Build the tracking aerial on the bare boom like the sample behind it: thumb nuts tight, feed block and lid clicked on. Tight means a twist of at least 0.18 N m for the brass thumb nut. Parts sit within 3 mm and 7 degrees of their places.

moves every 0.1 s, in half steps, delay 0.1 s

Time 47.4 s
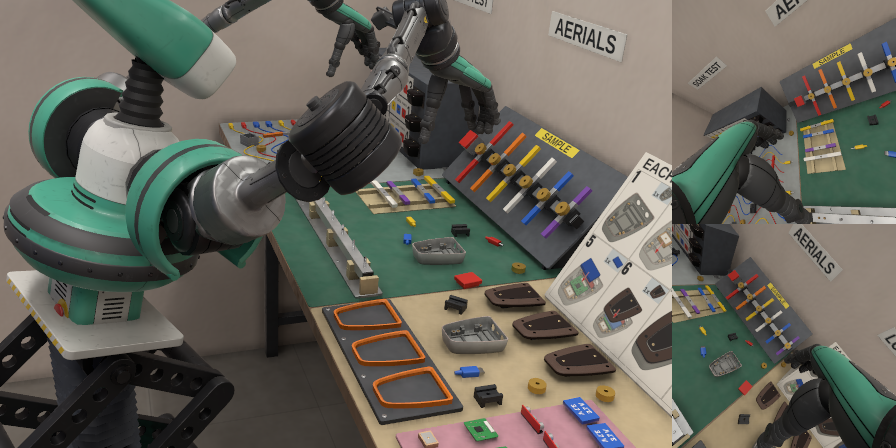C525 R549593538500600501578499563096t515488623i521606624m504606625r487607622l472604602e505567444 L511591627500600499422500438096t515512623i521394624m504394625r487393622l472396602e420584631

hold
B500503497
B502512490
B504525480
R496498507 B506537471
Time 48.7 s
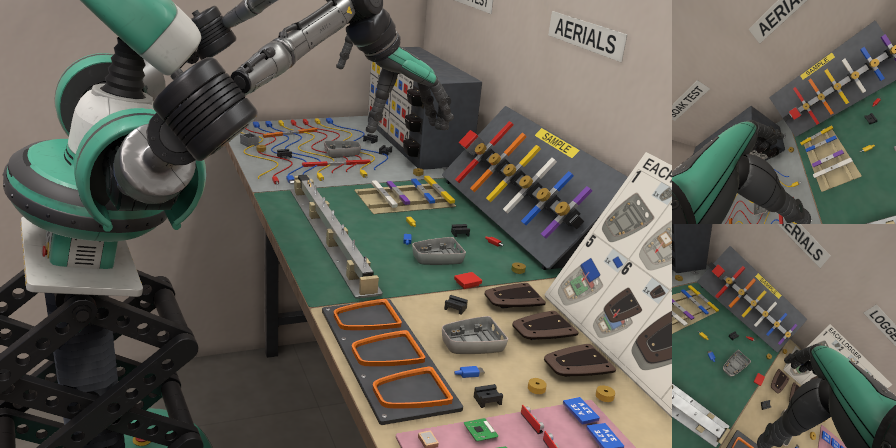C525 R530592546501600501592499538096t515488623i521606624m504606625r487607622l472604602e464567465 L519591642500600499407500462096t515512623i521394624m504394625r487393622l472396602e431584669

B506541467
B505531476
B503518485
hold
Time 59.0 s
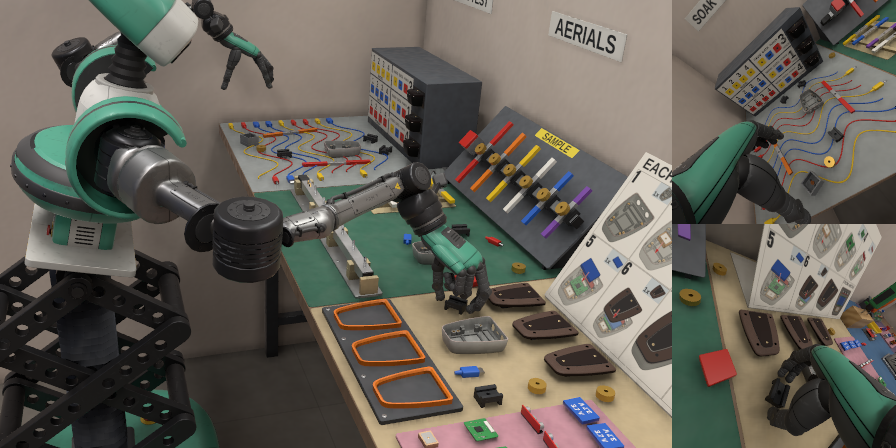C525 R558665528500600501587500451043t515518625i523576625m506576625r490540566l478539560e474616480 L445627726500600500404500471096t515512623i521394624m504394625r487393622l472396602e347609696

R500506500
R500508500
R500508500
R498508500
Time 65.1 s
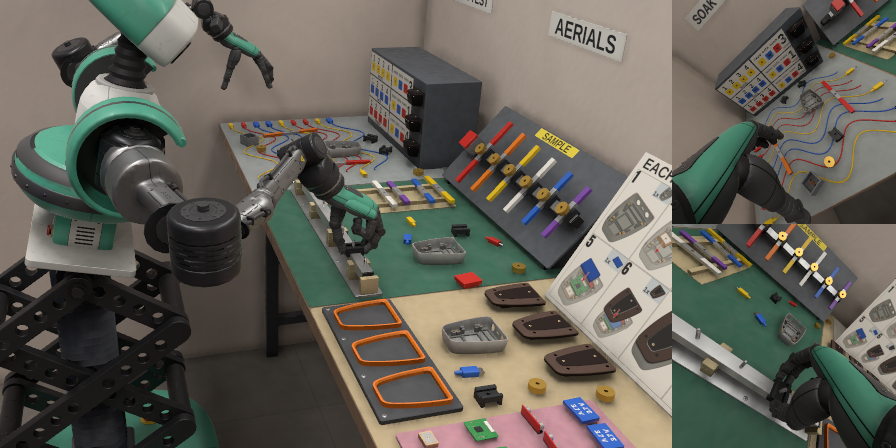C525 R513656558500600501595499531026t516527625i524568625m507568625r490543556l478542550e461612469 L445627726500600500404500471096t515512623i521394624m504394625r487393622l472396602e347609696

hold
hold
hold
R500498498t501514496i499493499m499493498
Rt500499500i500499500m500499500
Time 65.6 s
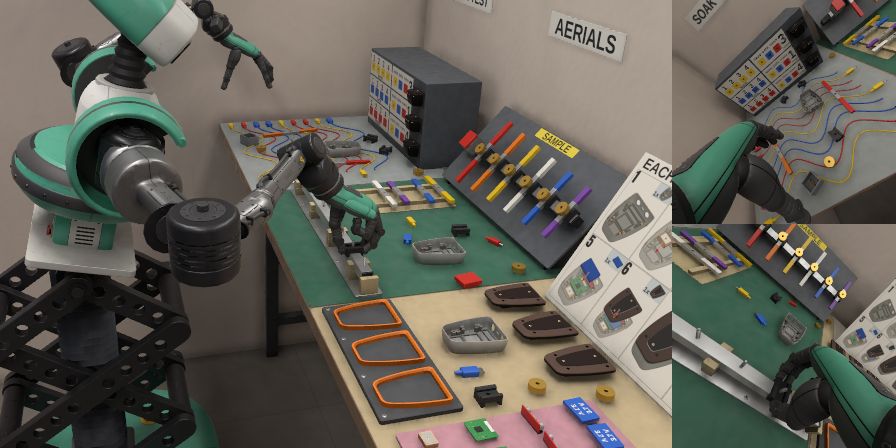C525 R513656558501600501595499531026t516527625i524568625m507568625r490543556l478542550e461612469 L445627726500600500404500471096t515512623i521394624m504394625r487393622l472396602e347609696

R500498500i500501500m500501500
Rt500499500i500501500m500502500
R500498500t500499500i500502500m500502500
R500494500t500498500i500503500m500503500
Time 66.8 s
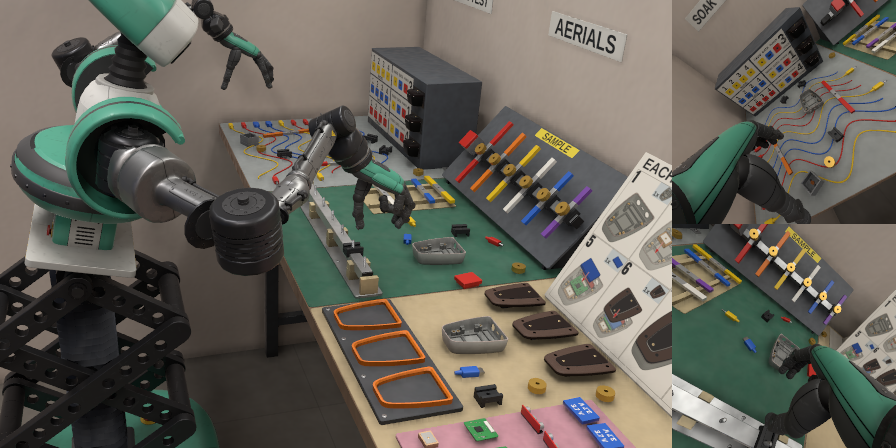C525 R527647569499600501596500528057t515511625i523582625m507582626r490541564l478540557e474613479 L445627726500600500404500471096t515512623i521394624m504394625r487393622l472396602e347609696

R589500568500508498500l500500502e557502586
R587504568500508498500r500499501e549504587
R589506568500508498500e543502590
R589510568500506498500e536500595
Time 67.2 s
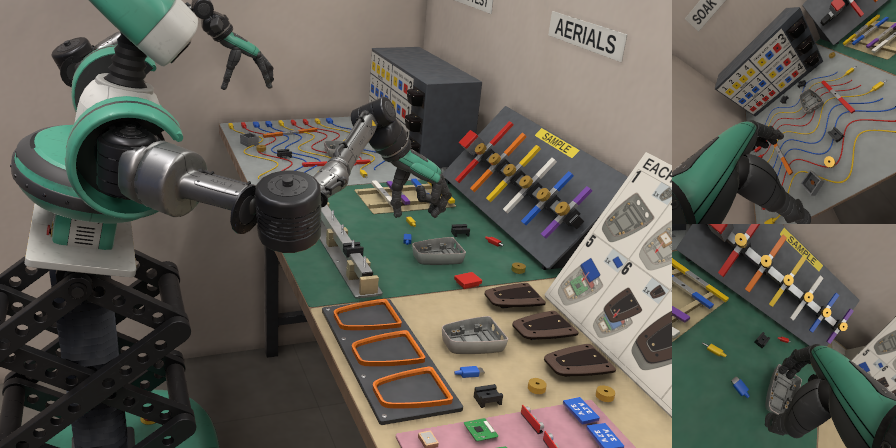C525 R546647584499600500598501522057t515511625i523582625m507582626r490540566l478540559e487613498 L445627726500600500404500471096t515512623i521394624m504394625r487393622l472396602e347609696

R587516568501506496500l501499500e529500598
R583518564501508496500
R573526554
R558530543501504496500
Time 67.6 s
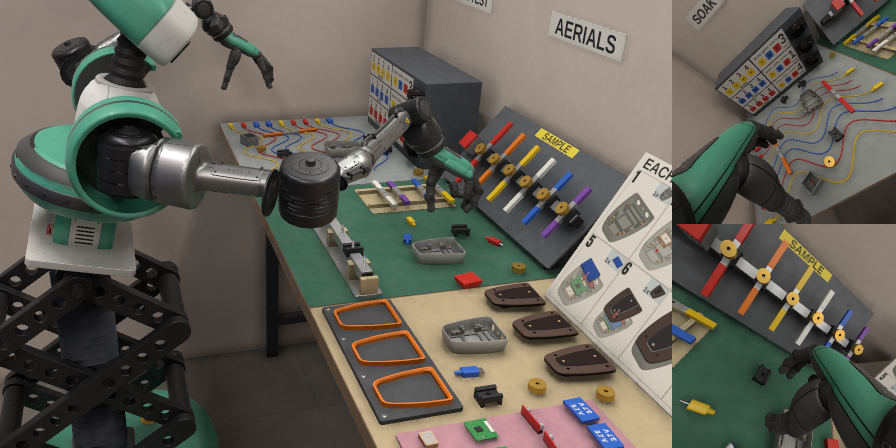C525 R564651598499600500598501517057t515511625i523582625m507582626r490540566l479539559e493613519 L445627726500600500404500471096t515512623i521394624m504394625r487393622l472396602e347609696

R534532526
R517528511500502498500
R506516501
hold
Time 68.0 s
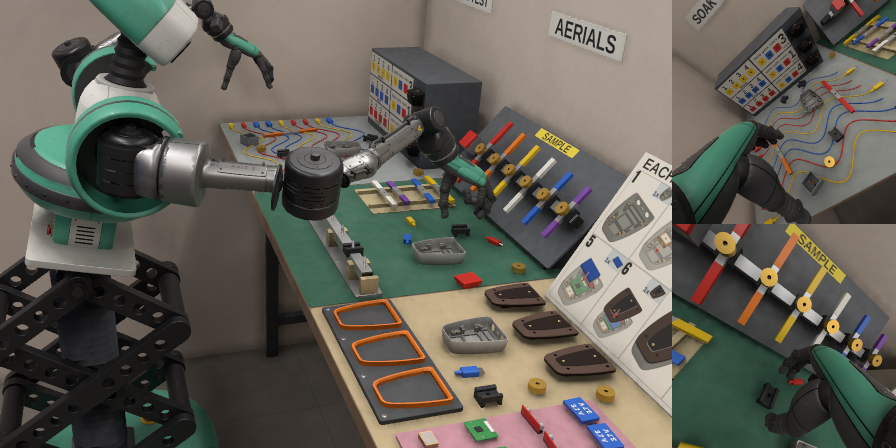C525 R570657603499600500599501516057t515511625i523582625m507582626r490540566l479539559e494615530 L445627726500600500404500471096t515512623i521394624m504394625r487393622l472396602e347609696

hold
hold
R500512500t500504500i500495500m499495500
R500524500500500498500
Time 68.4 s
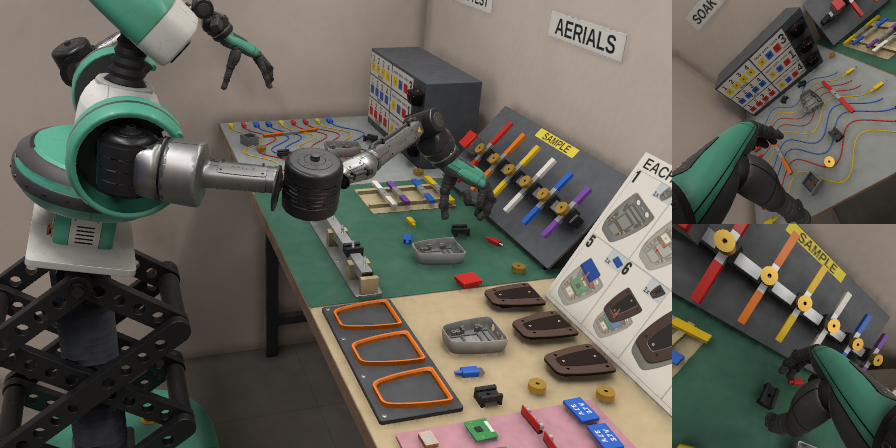C525 R570657603500600500599500516056t515511625i523582625m507582626r490540566l479539559e494616530 L445627726500600500404500471096t515512623i521394624m504394625r487393622l472396602e347609696

R500528500t500504500i500495500m500495500
R500526500t500504500i500495500m500494500
R500522500t500504500i500495500m500495500
R498518500t500504500i500495500m500494500
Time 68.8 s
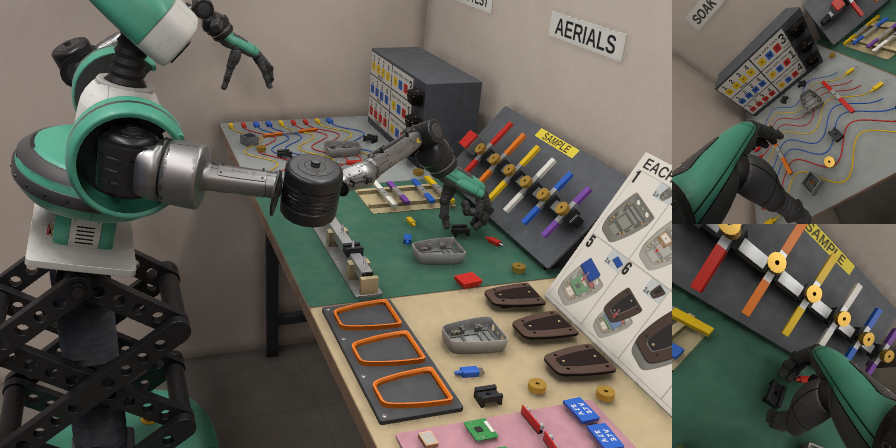C525 R570664603501600500599499516044t515516625i523575625m506575626r490540566l479539559e494618530 L445627726500600500404500471096t515512623i521394624m504394625r487393622l472396602e347609696

R500510500t500505500i500495500m500494500
Rt500505500i500495500m500494500
R500500500t500506500i500495500m500494500
Rt500506500i500495500m500494500
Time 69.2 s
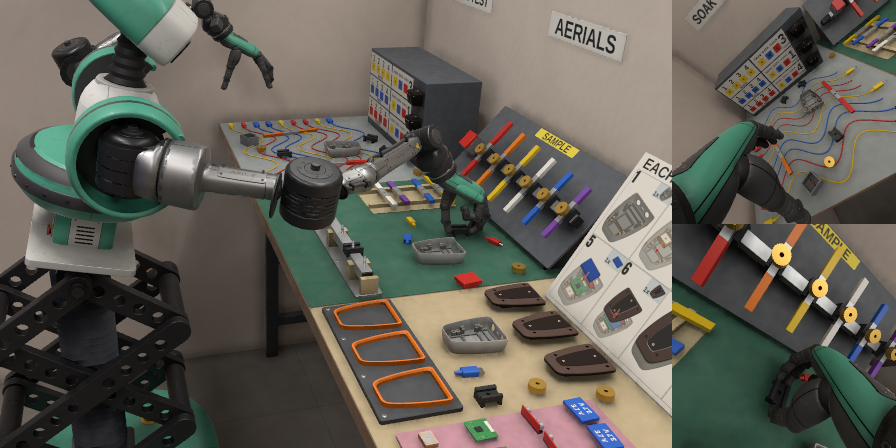C525 R570666603501600500599499516032t515521625i523568625m506568626r490540566l479539559e493620530 L445627726500600500404500471096t515512623i521394624m504394625r487393622l472396602e347609696

Rt500501500i500495500m500499500
Rt500508498i500497499m500497498
Rt501520494i499493497m500492496r500500498l500501498
Rt503530490i498489496m499487494r500500497
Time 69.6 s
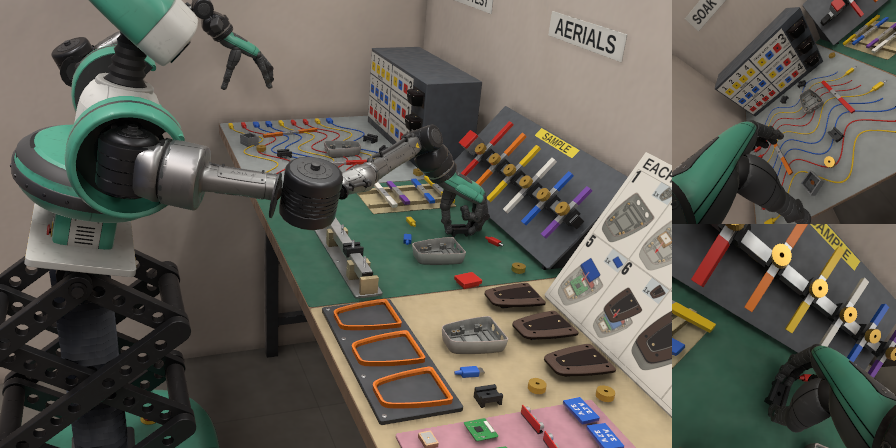C525 R570666603501600500599499516028t515523625i524566626m506566625r490540566l479539559e493620530 L445627726500600500404500471096t515512623i521394624m504394625r487393622l472396602e347609696

R500496500t503530490i498486496m499486494r500500497l501500497
R500480500m499485494r500500497l501500498
R494462497t503528491r500500497l501500498e503478492
R476448488500498500500r500500497l500500498
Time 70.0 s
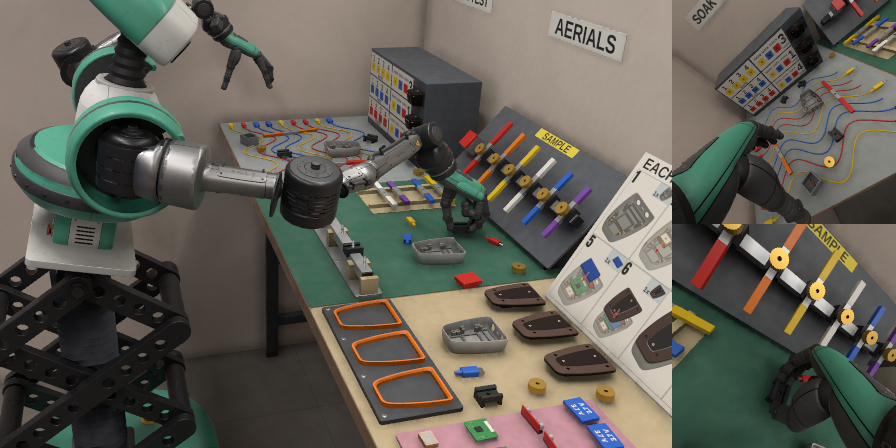C525 R570663603501600500599499516026t515525624i523566625m506566625r490540562l479539556e494619530 L445627726500600500404500471096t515512623i521394624m504394625r487393622l472396602e347609696

R453444478r500500497l500500498
R430450469500496500500
R415462460500494502500r500501497l500501498
R408472455500492502500e483492416
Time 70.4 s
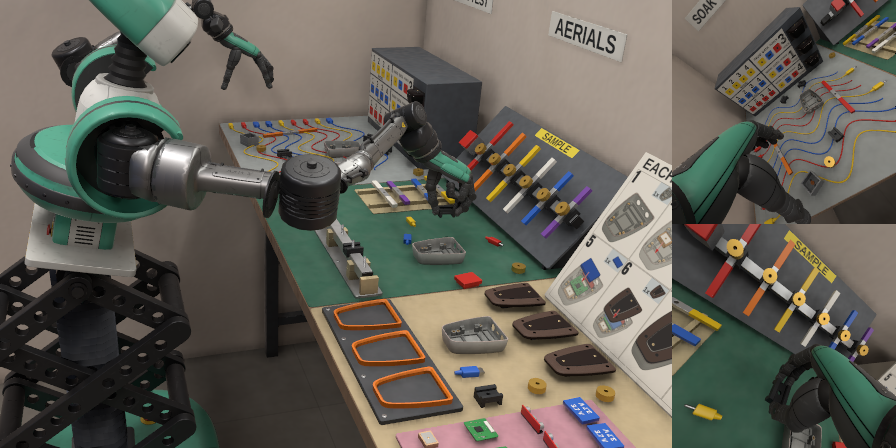C525 R559652598502600500598498518026t515525624i523566625m506565625r490540559l479540554e493615520 L445627726500600500404500471096t515512623i521394624m504394625r487393622l472396602e347609696

R404478455501492504500e478492420
R404482457501492504500t502529490r499501499l500501499e475494425
R404486457499492504500
R404490457500494502500
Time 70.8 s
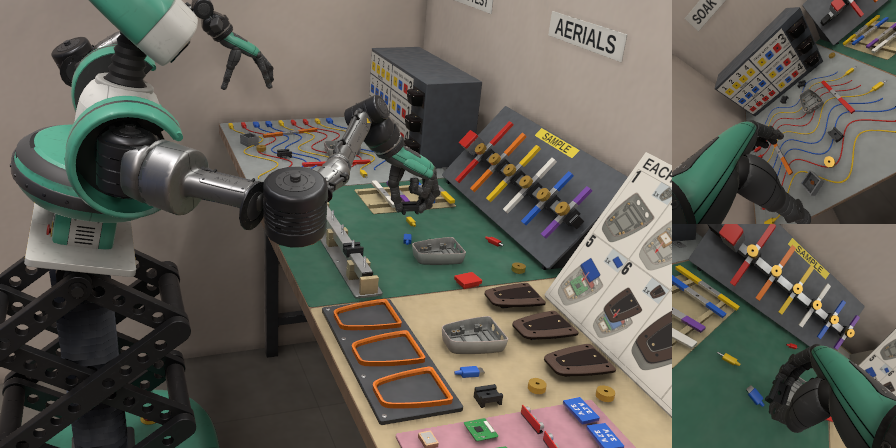C525 R539648589501600501597499524026t515525624i523566625m506565625r490541557l478541552e489614503 L445627726500600500404500471096t515512623i521394624m504394625r487393622l472396602e347609696

R404492455500494502500r500502499l500501499
R406496457499494504500
R411498460499494504500
R424502466500494502500e467490454
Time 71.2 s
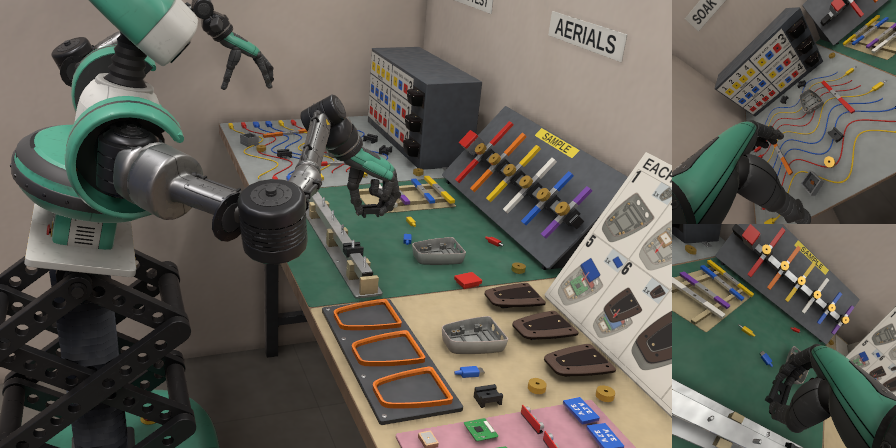C525 R519646579500600502596499528026t515525624i523566625m506565625r490543556l478542551e482614489 L445627726500600500404500471096t515512623i521394624m504394625r487393622l472396602e347609696

R442506473
R466512485
R487516494
R498512500
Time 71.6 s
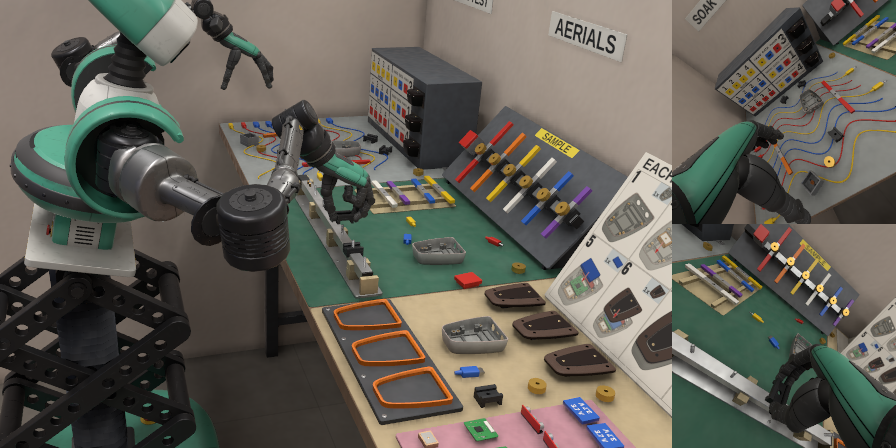C525 R509648575500600502595499530026t515525624i523566625m506565625r490543556l478542551e476613482 L445627726500600500404500471096t515512623i521394624m504394625r487393622l472396602e347609696

hold
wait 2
R500502500500498500500
R500504500500496498500
R498506500502496498500
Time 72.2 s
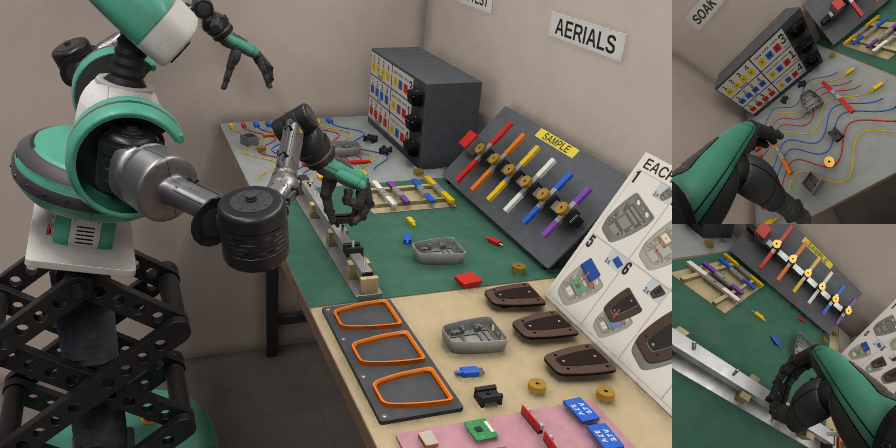C525 R509649575500600501595500530026t515525624i523566625m506565625r490543556l478542551e476613482 L445627726500600500404500471096t515512623i521394624m504394625r487393622l472396602e347609696

R498508500
R500508500
R500506500
R500506500
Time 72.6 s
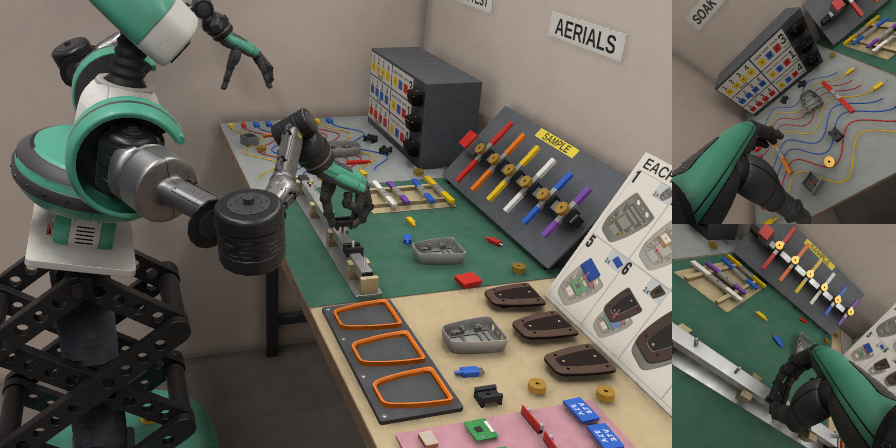C525 R509651575500600502595499532026t515525624i523566625m506565625r490543556l478542551e475614481 L445627726500600500404500471096t515512623i521394624m504394625r487393622l472396602e347609696

R500508500
R500510500
R500510500
R498510500t501528490i498485495
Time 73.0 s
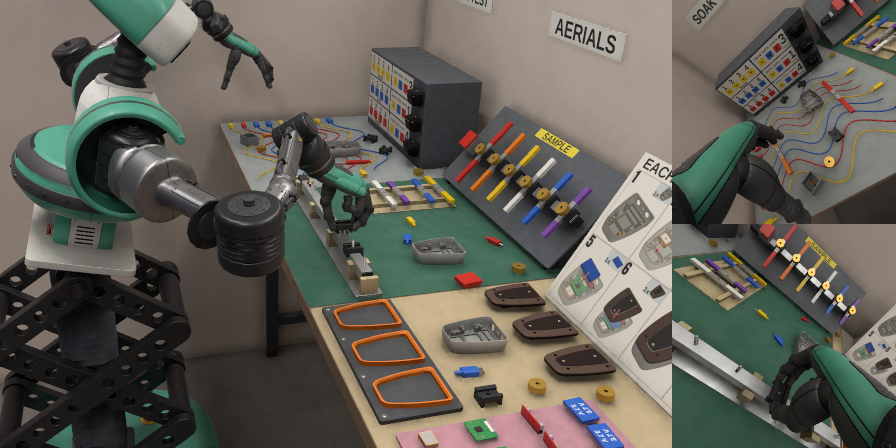C525 R509653575500600502595499532026t515525624i523566625m506565625r490543556l478542551e475615480 L445627726500600500404500471096t515512623i521394624m504394625r487393622l472396602e347609696

R498510500
R500510500
R500510500
R500508500
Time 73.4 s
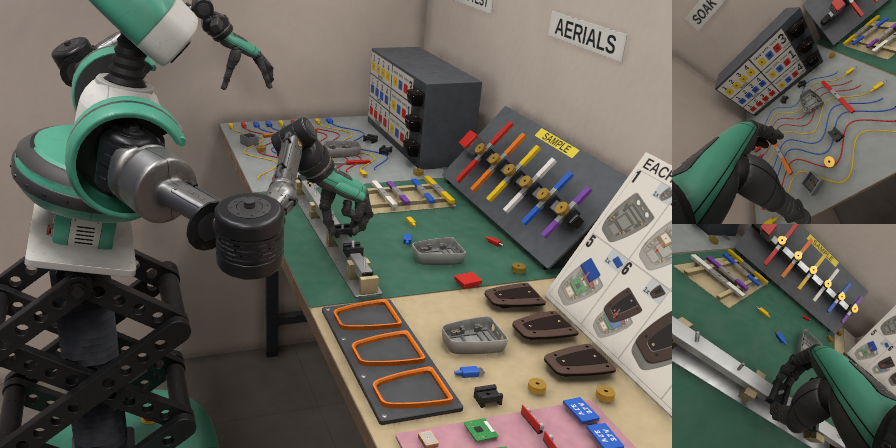C525 R509655575500600502595499532026t514525624i523566625m506565625r490543556l478542551e475615480 L445627726500600500404500471096t515512623i521394624m504394625r487393622l472396602e347609696

R500506500
hold
hold
hold
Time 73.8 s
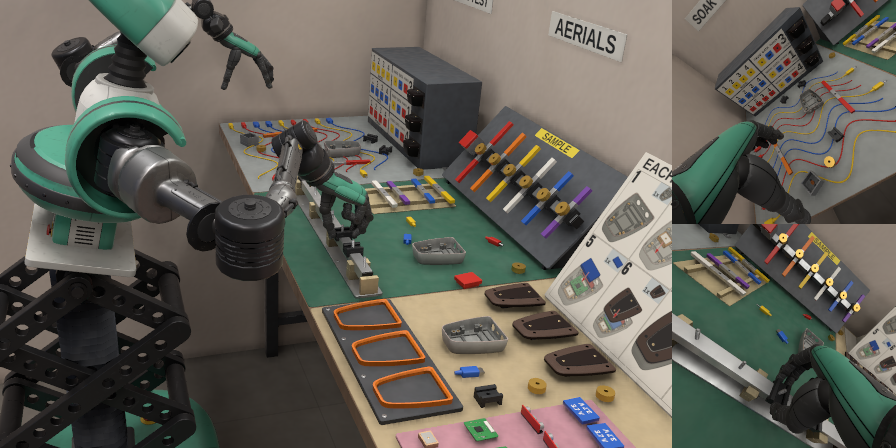C525 R509656575500600502595499532026t514524624i523566625m506565625r490543556l478542551e474616480 L445627726500600500404500471096t515512623i521394624m504394625r487393622l472396602e347609696

Rt501515497i499493498m500493498
R500496500t501500500i500499500m500499500
Rt500499500i500501500m500501500
Rt500499500i500502500m500502500
Rt500499500i500502500m500502500
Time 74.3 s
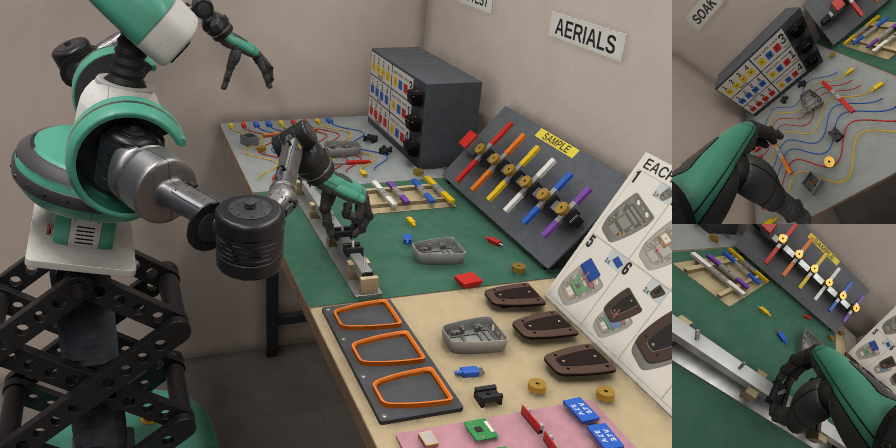C525 R509656575500600502595499532030t514522625i523567625m506566626r490543556l478542551e475616480 L445627726500600500404500471096t515512623i521394624m504394625r487393622l472396602e347609696

R498496500t500498500i500503500m500503500
R498480500t500493500i500508500m500509500r500500503l501498502
R501462496t501489500i500513500m500514500r500499504l500499503
R509460479t501492500r500497505l501498506
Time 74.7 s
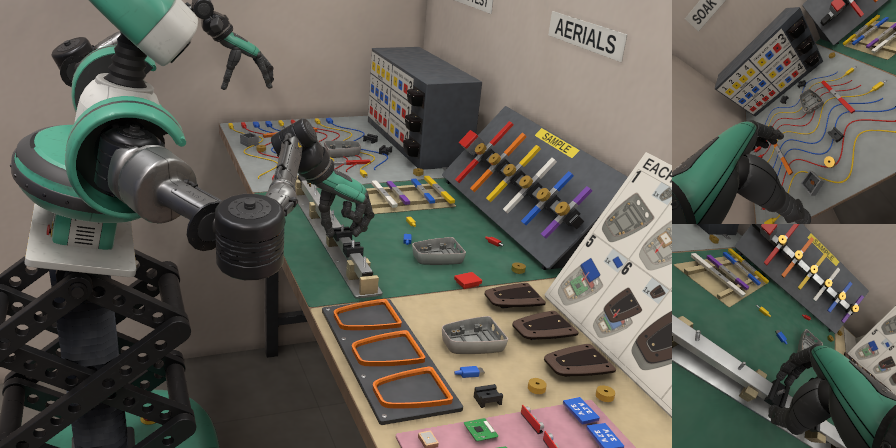C525 R509654575500600502595499532037t514519625i523571625m506571626r490543557l478542551e475615480 L445627726500600500404500471096t515512623i521394624m504394625r487393622l472396602e347609696

R521470457i501506500r500498505l500499504
R533482428r500500504
R542490409r500501503l500500502
R546494400498502500500i500501500r500500502
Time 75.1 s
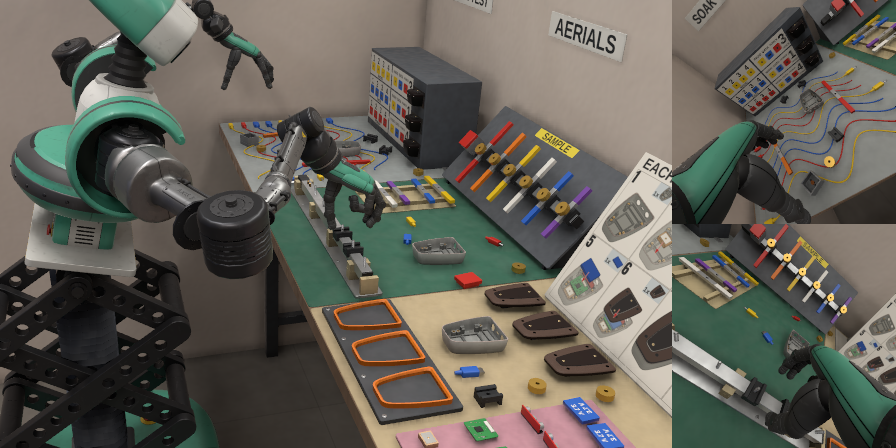C525 R513648566500600502595499532056t515511625i524582625m506582626r490540563l478540557e468612474 L445627726500600500404500471096t515512623i521394624m504394625r487393622l472396602e347609696

R548496400r500500502l500500502
R548496400r500499501
R548498400500502500500
R546500398r500500501l501499501
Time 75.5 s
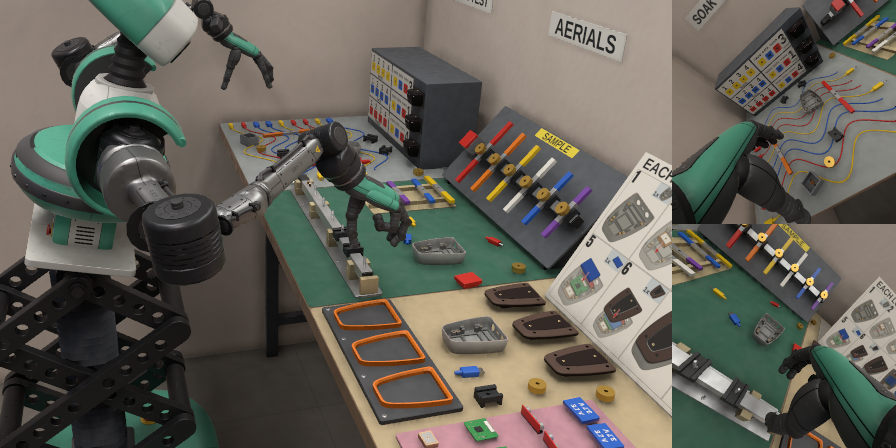C525 R523647545501600501595499531056t515511624i524582625m506583626r490541565l478540559e454609464 L445627726500600500404500471096t515512623i521394624m504394625r487393622l472396602e347609696

R546500398
R548500400498502500500
R548502400
R548504400
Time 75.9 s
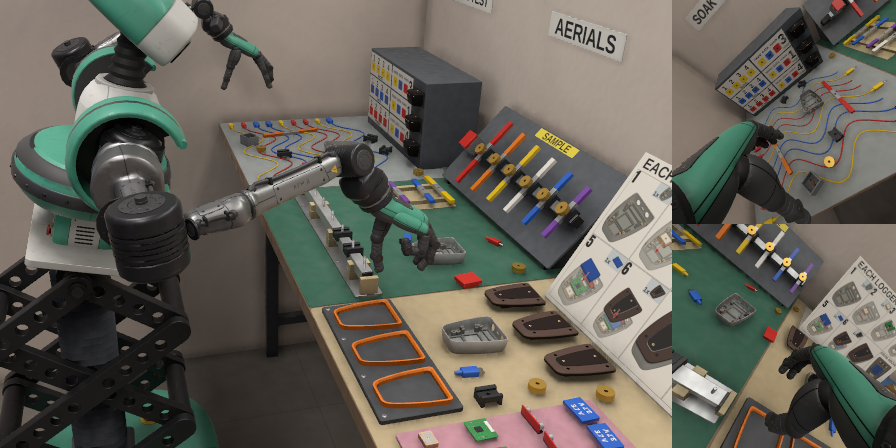C525 R533647523500600501595499530056t515511624i524582625m506583626r490540566l479539560e445607461 L445627726500600500404500471096t515512623i521394624m504394625r487393622l472396602e347609696

R548504400500502500500
R546506400
R546506400
R548508400
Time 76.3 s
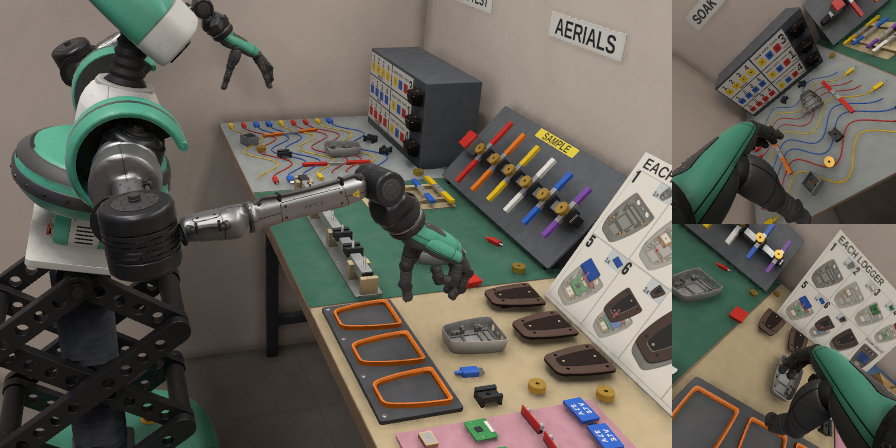C525 R544648502500600501596500529056t515511624i524582625m506583626r490540566l479539560e443606460 L445627726500600500404500471096t515512623i521394624m504394625r487393622l472396602e347609696

R548510400498502500500
R548514402
R545516406
R539518417
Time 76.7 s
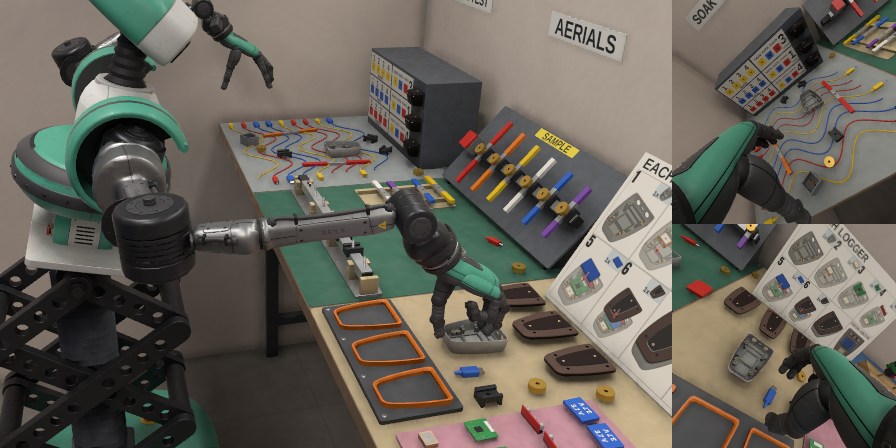C525 R554650480500600501596500528056t515511624i524582625m506583626r490540566l479539560e448608462 L445627726500600500404500471096t515512623i521394624m504394625r487393622l472396602e347609696

R531522434498502498500
R519526458
R509524479
R503514492
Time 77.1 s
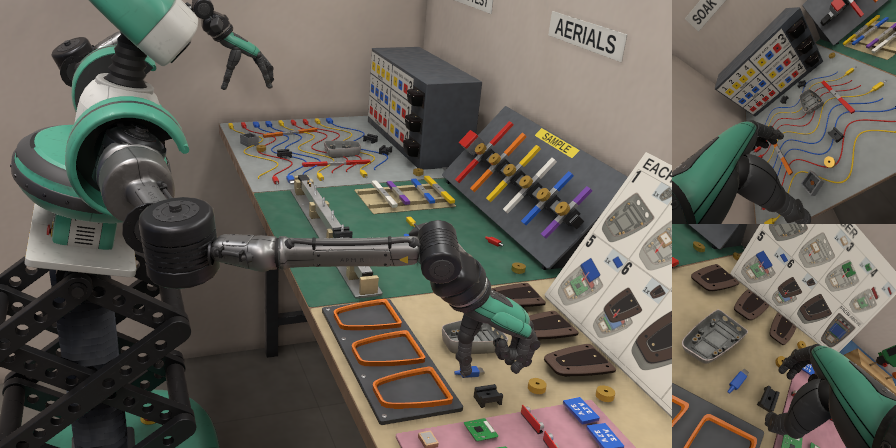C525 R561655466500600501596500528056t515511624i524582625m506583626r490540566l479539560e454611465 L445627726500600500404500471096t515512623i521394624m504394625r487393622l472396602e347609696

hold
hold
R498500500
hold
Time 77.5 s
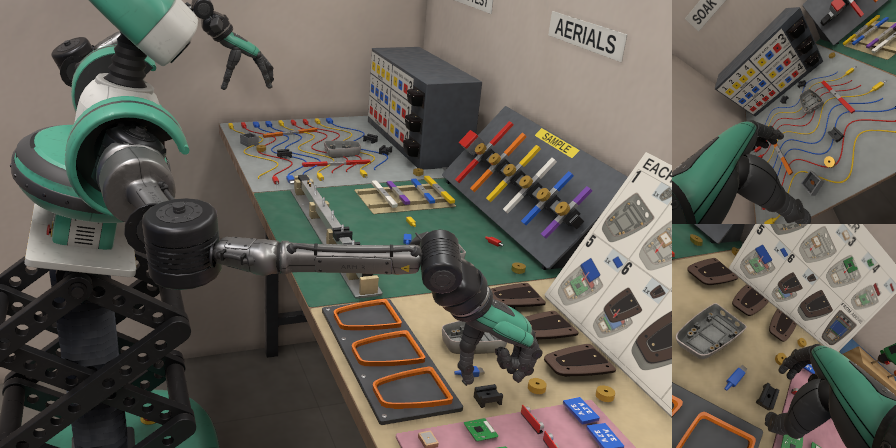C525 R561657465501600500596499528056t515511624i524582625m506583626r490540566l479539560e455611465 L445627726500600500404500471096t515512623i521394624m504394625r487393622l472396602e347609696

R500506502t500505500i500495500m500494500
R500516502
R500526502t500505500i500495500m500494500
R500528500t500504500i500495500m501494500
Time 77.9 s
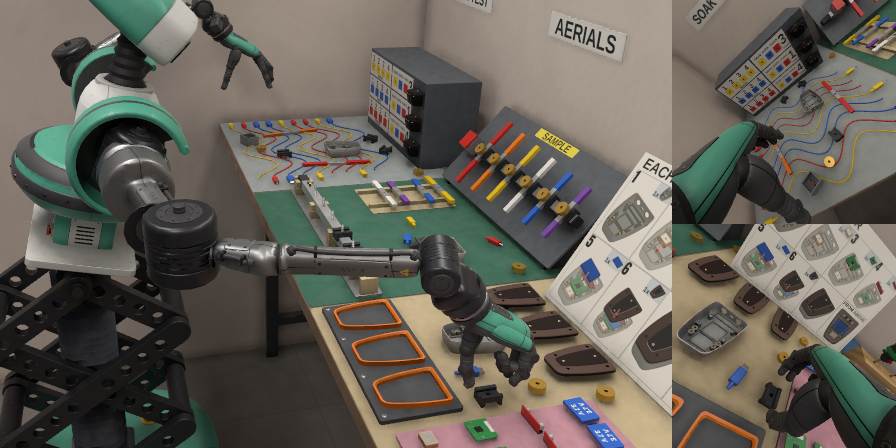C525 R561660465500600500596500528048t515515625i524578625m506577626r490540566l479539560e455611465 L445627726500600500404500471096t515512623i521394624m504394625r487393622l472396602e347609696

R500526500t500504500i500495500m501494500
R500520500t500504500i500495500m500494500
R498514500t500504500i500495500m500494500
R500506500t500504500i500495500m500494500
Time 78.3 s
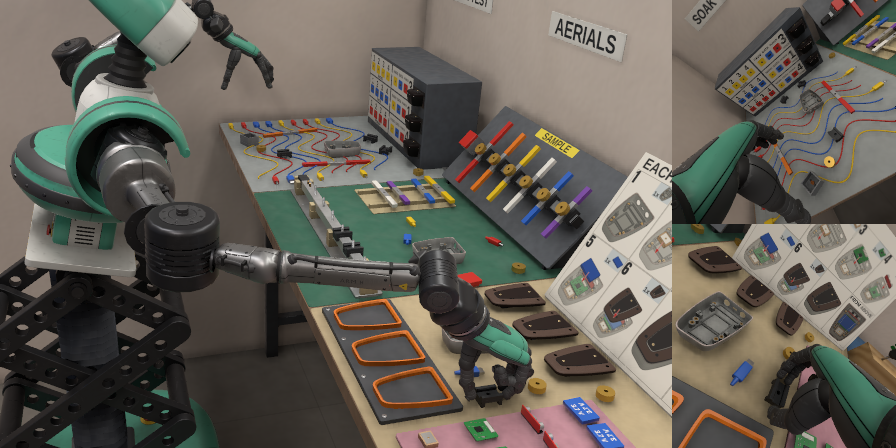C525 R561665466500600500596500527036t515520625i524572626m506570626r490540566l479539560e455612465 L445627726500600500404500471096t515512623i521394624m504394625r487393622l472396602e347609696

R500502500t500505500i500495500m500494500
Rt500505500i500495500m500494500
Rt499500500i500494500m500499499
Rt500507499i500497499m500496498
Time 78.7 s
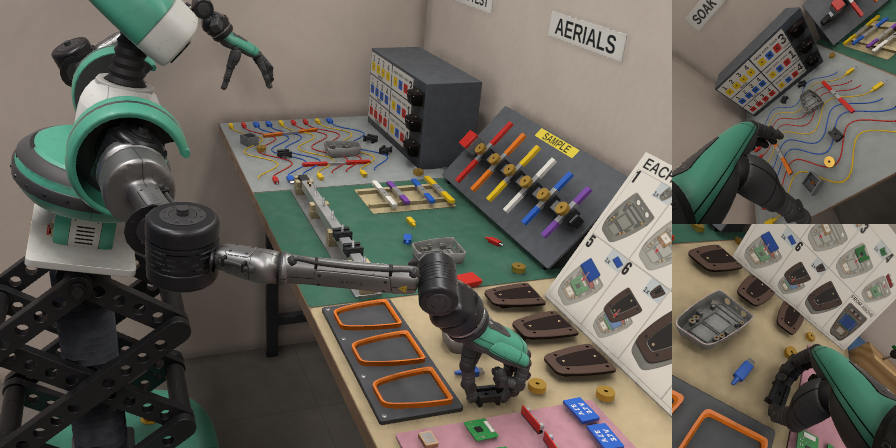C525 R561665466501600500596499527029t515522625i524567626m507565627r490540566l479539560e455612465 L445627726500600500404500471096t515512623i521394624m504394625r487393622l472396602e347609696

Rt501519495i499494498m499491496r500500497l500501498
Rt503529491i498490496m499487495l501500497
Rt503531490i498487496m499485494r500500497l501500497
R500490500i498486495m499484493r500500497l501500497
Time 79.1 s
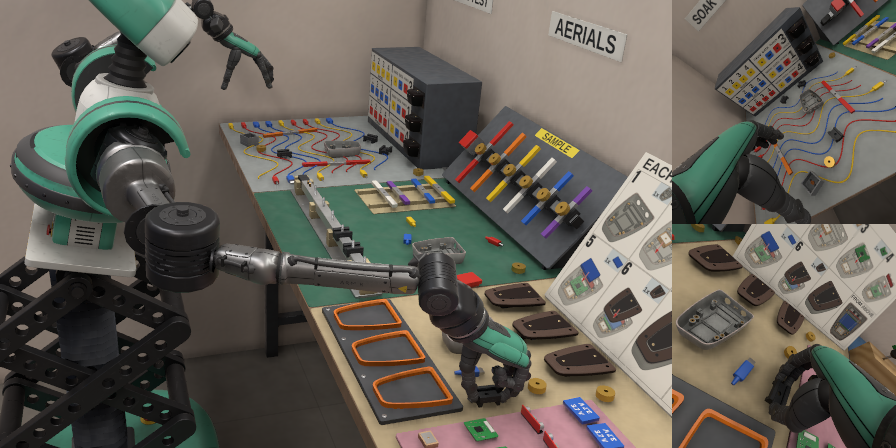C525 R561666466501600500596499527026t515524624i524566625m506565626r490540564l479539558e455612465 L445627726500600500404500471096t515512623i521394624m504394625r487393622l472396602e347609696

R498470502r500500497
R491452517r500500497l500500498
R477444541i499487496m500485494r500500497l500500498
R463448567500498500500
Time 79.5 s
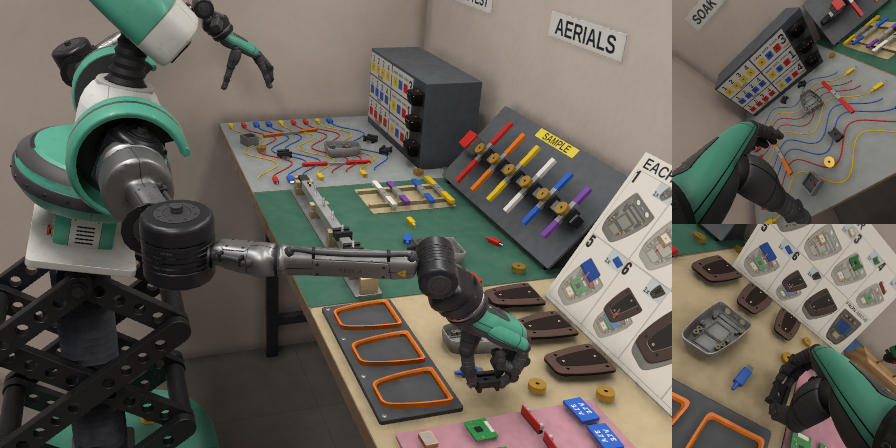C525 R560659468501600500596499527026t515524625i523565625m505564625r490540560l479539555e454611464 L445627726500600500404500471096t515512623i521394624m504394625r487393622l472396602e347609696

R453458584r500501497l500501498
R449470593
R446476597
R446482599502498502500r499501499l500501499
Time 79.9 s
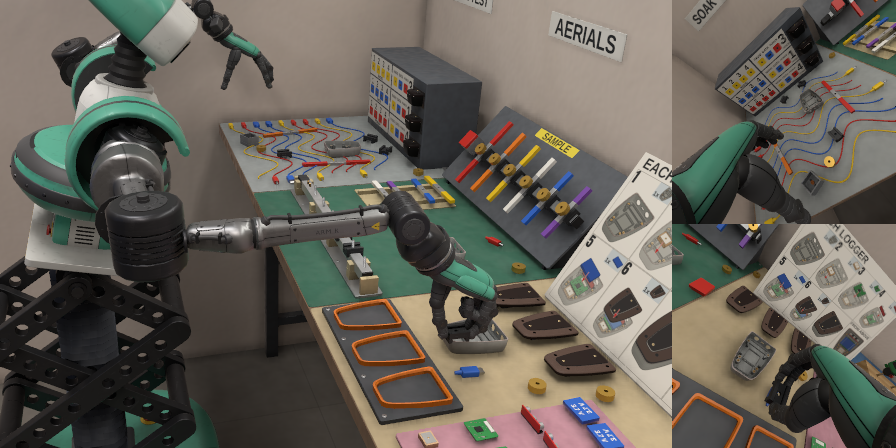C525 R550650486501600500596499528026t515524625i524565625m506565626r491541557l479540552e445607461 L445627726500600500404500471096t515512623i521394624m504394625r487393622l472396602e347609696

R446484599
R446488599
R446490599500498502500r500501499l500501499
R446490599
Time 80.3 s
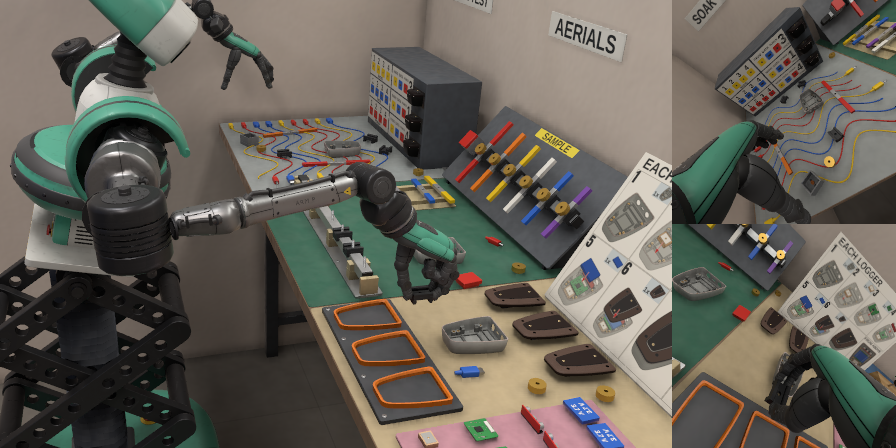C525 R538647507501600500596500529026t515524625i524565625m506565626r490542557l478541552e440604459 L445627726500600500404500471096t515512623i521394624m504394625r487393622l472396602e347609696

R446492599
R446494597502498502500
R448498597
R454500588
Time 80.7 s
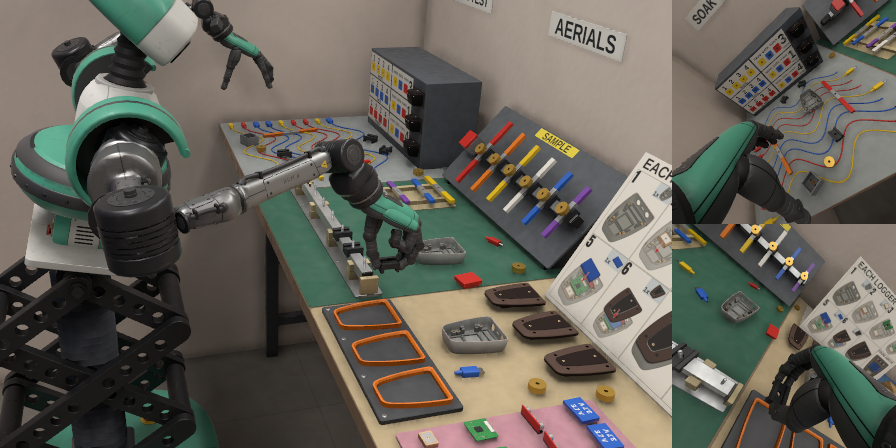C525 R526646528500600500595500530026t515524625i524565625m506565626r490542556l478542551e442605460 L445627726500600500404500471096t515512623i521394624m504394625r487393622l472396602e347609696

R460504573
R472508550
R486514524
R497514508
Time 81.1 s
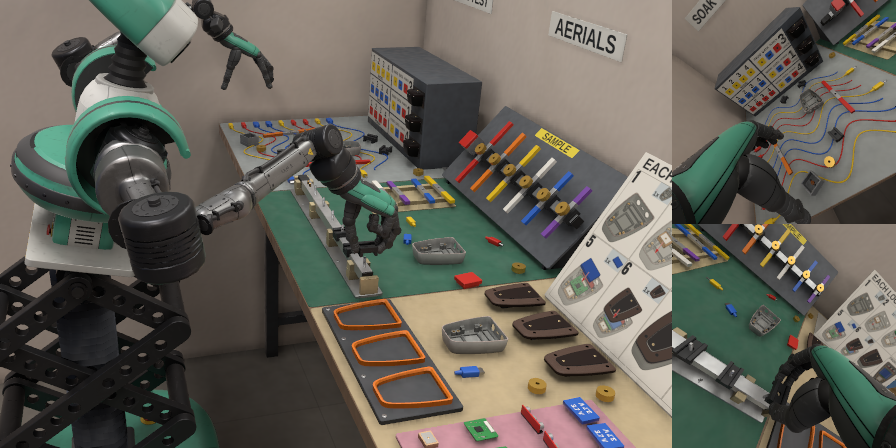C525 R519647542499600500595501530026t515524625i524565625m506565626r490542556l478542551e449608462 L445627726500600500404500471096t515512623i521394624m504394625r487393622l472396602e347609696

R500508500
hold
hold
hold
R500502502498500500500
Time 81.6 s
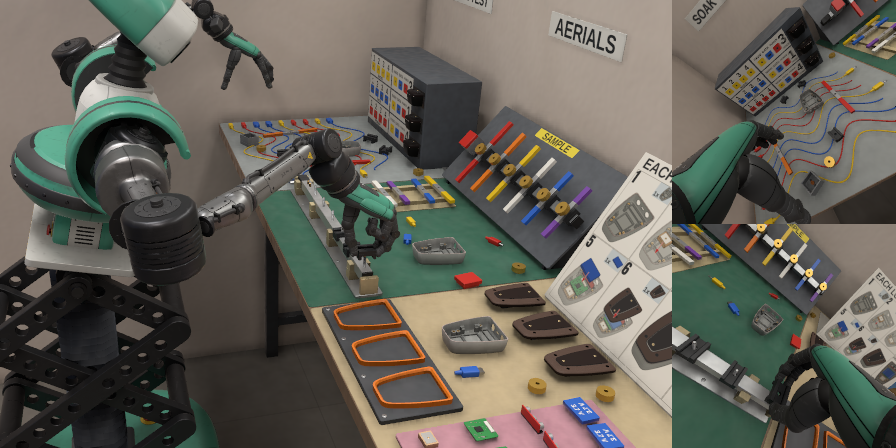C525 R519649542499600500595501531026t515524625i524565625m506565626r490542556l478542551e450608462 L445627726500600500404500471096t515512623i521394624m504394625r487393622l472396602e347609696

R498504502496498497500
R498508502
R500508500
R500508500
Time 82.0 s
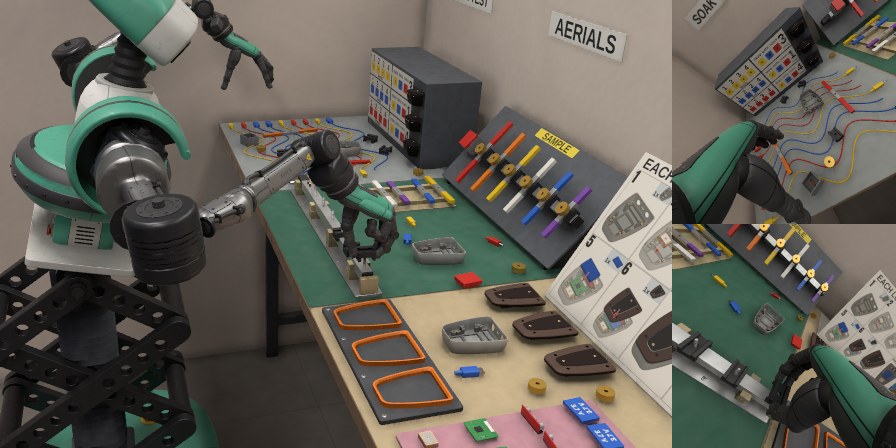C525 R519650542500600499595500531026t515524625i524565625m506565626r490542556l478542551e450609463 L445627726500600500404500471096t515512623i521394624m504394625r487393622l472396602e347609696

R500506500
R500506500
R500508500
R498510500
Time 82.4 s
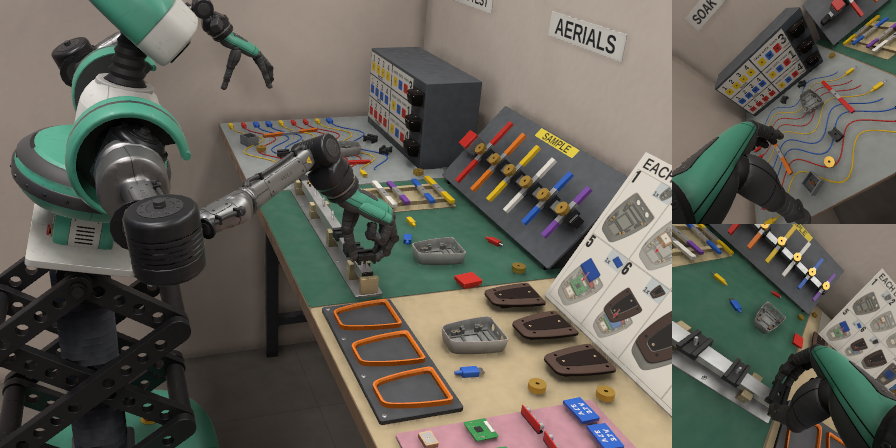C525 R519652542500600499595500531026t515524625i524565625m506565626r490542556l478542551e450609463 L445627726500600500404500471096t515512623i521394624m504394625r487393622l472396602e347609696

R498510500
R500510500
R500510500
R500510500
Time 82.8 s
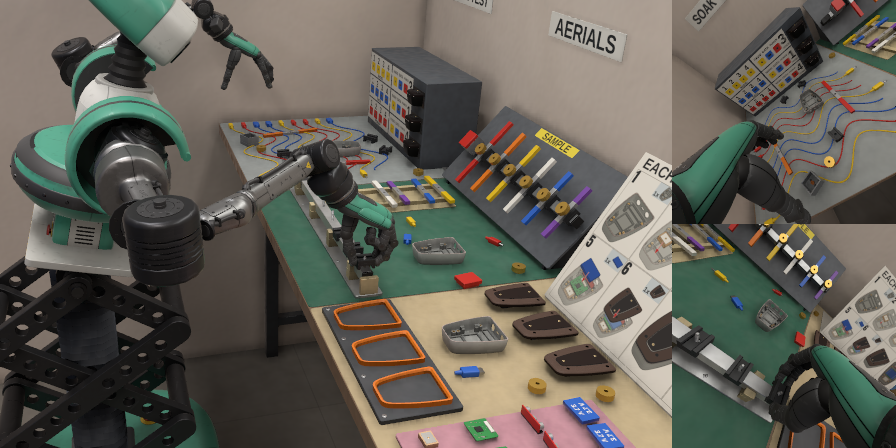C525 R519654542500600499595500531026t515524625i524565625m506565626r490542556l478542551e450609462 L445627726500600500404500471096t515512623i521394624m504394625r487393622l472396602e347609696

R500510500
R500508500
R500506500
R500504500
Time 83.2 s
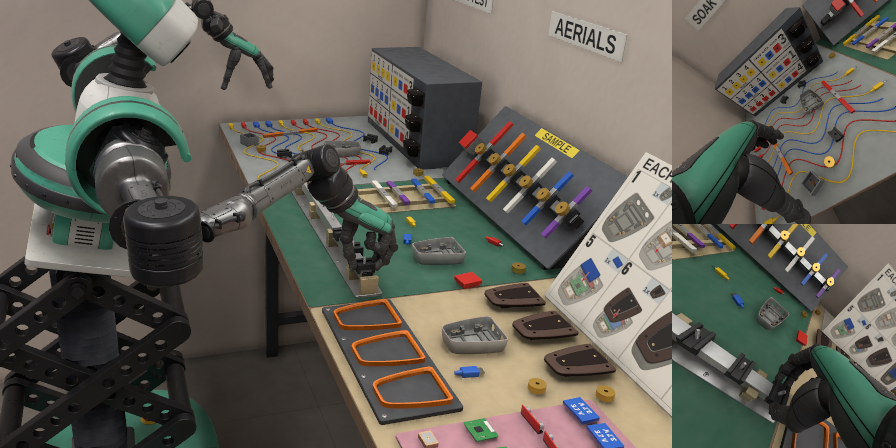C525 R519656542500600499595500531026t515524625i524565625m506565626r490542556l478542551e450609462 L445627726500600500404500471096t515512623i521394624m504394625r487393622l472396602e347609696

hold
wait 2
Li501500500r500508501l500502501
Li502500500m501500500r500538496l502520507
Li502500500m502500500r502563471l505551498
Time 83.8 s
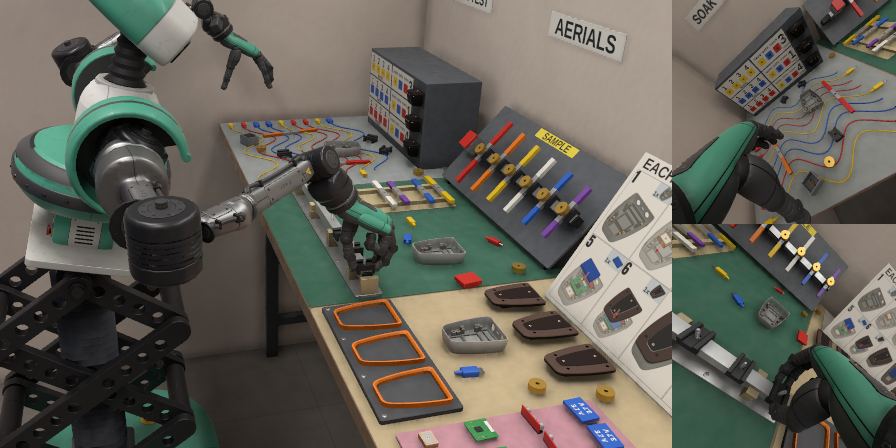C525 R519656542500600499595500531026t515524625i524565625m506565626r490542556l478542551e450609462 L445627726500600500404500471096t515512623i522395624m504394625r488399622l472398603e347609696

Rt504530489i497487496r500501500 Lr502553450l507561471
Lr502525452l505540452
Lr501504474l502514463
Ll500499485
